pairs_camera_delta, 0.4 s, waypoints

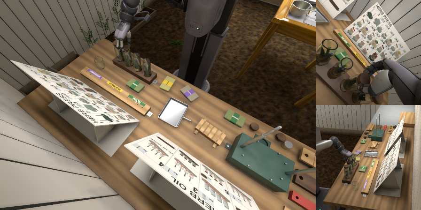R -155 -278 738, 0 49 87, -58 71 -40, 28, tips 12 17 105, 20 58 105, 5 59 105, -9 36 47. Base. Camera 652, 0 -49 -87

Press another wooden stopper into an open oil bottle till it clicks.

position x=+0 y=+5 z=+11 rotation rx=+0.1 ry=+0.1 rz=+0.0 grip=-15 thumb thumb_x=+2 thumb_y=+25 thumb_z=-7 index index_x=-2 index_y=-11 index_z=-3 middle middle_x=+0 middle_y=-11 middle_z=-4 ring ring_x=+0 ring_y=+0 ring_z=+0 | base forward=+0 left=+0 turn_left=+0.0
